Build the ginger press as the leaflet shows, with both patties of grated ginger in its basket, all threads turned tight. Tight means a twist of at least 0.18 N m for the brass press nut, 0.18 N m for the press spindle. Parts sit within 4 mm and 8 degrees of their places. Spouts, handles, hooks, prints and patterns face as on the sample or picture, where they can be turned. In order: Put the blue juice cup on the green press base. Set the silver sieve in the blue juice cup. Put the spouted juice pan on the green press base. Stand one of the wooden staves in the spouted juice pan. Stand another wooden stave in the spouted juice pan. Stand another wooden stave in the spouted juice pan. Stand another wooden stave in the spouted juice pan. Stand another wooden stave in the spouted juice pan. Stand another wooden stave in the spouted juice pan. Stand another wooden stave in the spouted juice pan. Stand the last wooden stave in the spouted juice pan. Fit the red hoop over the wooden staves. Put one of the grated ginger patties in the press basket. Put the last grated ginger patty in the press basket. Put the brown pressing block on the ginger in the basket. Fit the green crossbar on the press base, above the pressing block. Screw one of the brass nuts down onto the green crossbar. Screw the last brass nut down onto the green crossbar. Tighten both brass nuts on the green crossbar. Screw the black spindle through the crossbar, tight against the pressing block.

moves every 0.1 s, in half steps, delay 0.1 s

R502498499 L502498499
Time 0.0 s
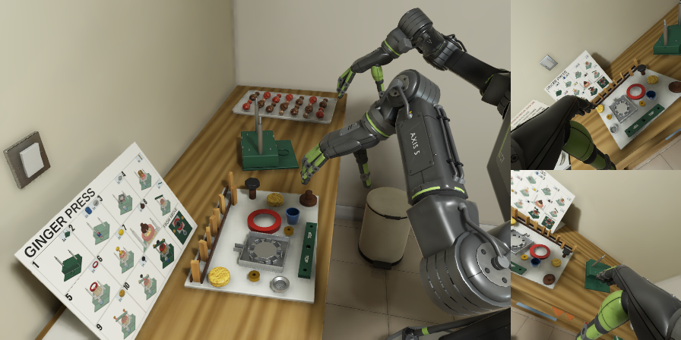C532 R576601509499600500405499530096t515488623i521606624m504606625r487607622l472604602e647584554 L543606410499600500596501470096t515512623i521394624m504394625r487393622l472396602e570592334

B503501502
B512503508
B523506515
B533508522
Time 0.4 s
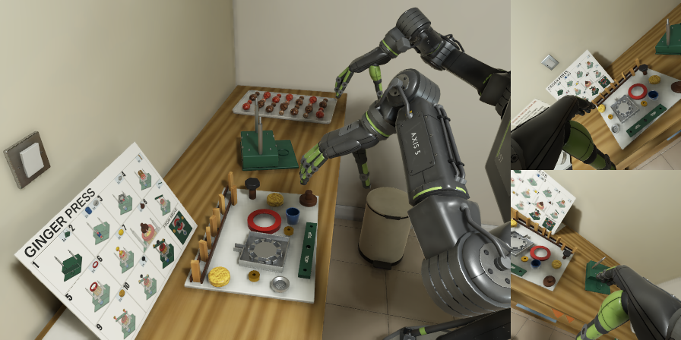C532 R570600507499600500404499528096t515488623i521606624m504606625r487607622l472604602e638584554 L540605408499600500596501473096t515512623i521394624m504394625r487393622l472396602e567592332

B542511528
B547512532
B550513533
B549513533
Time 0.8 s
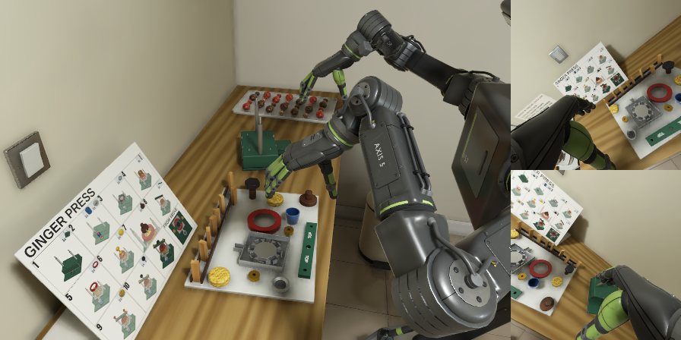C532 R540601499500600500402500519096t515488623i521606624m504606625r487607622l472604602e606584551 L519606397500600500598500482096t515512623i521394624m504394625r487393622l472396602e556592324

B546513531
B540511528
B532509522
B522506515
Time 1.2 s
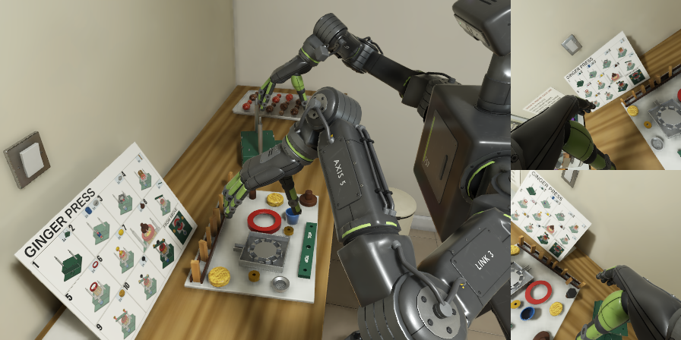C532 R515601488500600500401500510096t515488623i521606624m504606625r487607622l472604602e577584546 L503606385500600500600500490096t515512623i521394624m504394625r487393622l472396602e546592316

B512503508
hold
hold
hold
